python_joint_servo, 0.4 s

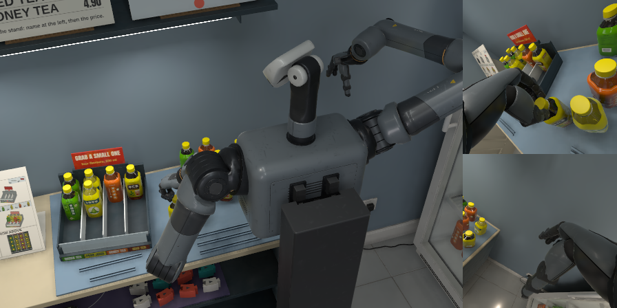R joints 49 130 -42 128 -73 47 -153, 440 -299 497, 0 0 -100, 100 -1 0, 96, tips 17 -13 122, 29 106 123, 6 107 125, -18 107 121. L joints -8 31 -32 117 -16 -90 85, 439 266 154, 0 0 -100, -67 -75 0, 22, tips 17 -27 124, 25 -66 125, 6 -65 125, -13 -40 66. Torso joints 916. Camera -858 415 1476, 73 -20 -66, -28 -96 -3
right.servo_j([0.849, 2.273, -0.739, 2.234, -1.276, 0.821, -2.665])
right.gripper.move(0.096)
right.move_thumb(0.017, -0.013, 0.122)
right.move_index(0.029, 0.106, 0.123)
right.move_middle(0.006, 0.107, 0.125)
right.move_ring(-0.018, 0.107, 0.121)
left.servo_j([-0.142, 0.541, -0.561, 2.048, -0.273, -1.565, 1.483])
left.gripper.move(0.022)
left.move_thumb(0.017, -0.027, 0.124)
left.move_index(0.025, -0.066, 0.125)
left.move_middle(0.006, -0.065, 0.125)
left.move_ring(-0.013, -0.040, 0.066)
torso.move(0.916)

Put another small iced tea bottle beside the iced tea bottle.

right.servo_j([0.850, 2.276, -0.742, 2.235, -1.273, 0.819, -2.668])
left.servo_j([-0.143, 0.541, -0.559, 2.060, -0.271, -1.575, 1.477])
left.gripper.move(0.005)
left.move_thumb(0.019, -0.047, 0.118)
left.move_index(0.024, -0.055, 0.121)
left.move_middle(0.006, -0.054, 0.120)
left.move_ring(-0.013, -0.040, 0.061)
